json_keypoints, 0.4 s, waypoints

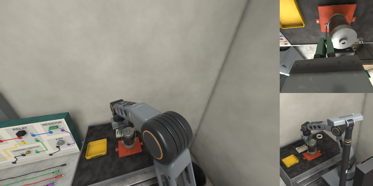R 470 153 182, -1 0 -100, 13 -99 0, 7. Base. Camera 28 143 673, 86 -23 -46, -25 -97 0
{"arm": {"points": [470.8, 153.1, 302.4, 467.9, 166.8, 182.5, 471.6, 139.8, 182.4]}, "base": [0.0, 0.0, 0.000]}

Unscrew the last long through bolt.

{"arm": {"points": [470.6, 153.1, 301.9, 466.8, 174.3, 181.9, 472.5, 132.4, 181.8]}}
